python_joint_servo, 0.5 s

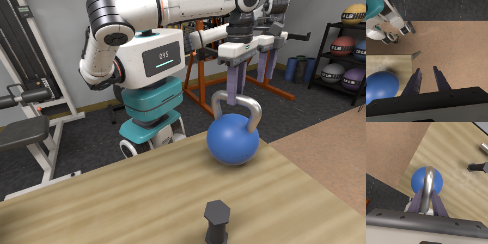R joints 126 11 -109 74 -54 91 59, 483 -41 233, 0 0 -100, -5 -100 0, 30. L joints 105 47 -83 93 -78 107 -149, 470 252 197, 0 0 -100, 32 95 0, 43. Torso joints 392. Base. Camera 712 -528 506, -57 61 -55, 76 64 -9
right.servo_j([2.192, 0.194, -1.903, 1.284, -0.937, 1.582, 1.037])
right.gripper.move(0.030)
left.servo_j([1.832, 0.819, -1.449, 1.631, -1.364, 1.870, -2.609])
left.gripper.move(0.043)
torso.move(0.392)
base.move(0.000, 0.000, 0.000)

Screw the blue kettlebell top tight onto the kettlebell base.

right.servo_j([2.221, 0.183, -1.973, 1.300, -0.888, 1.531, 1.481])
right.gripper.move(0.020)
left.servo_j([1.831, 0.817, -1.449, 1.628, -1.364, 1.871, -2.610])
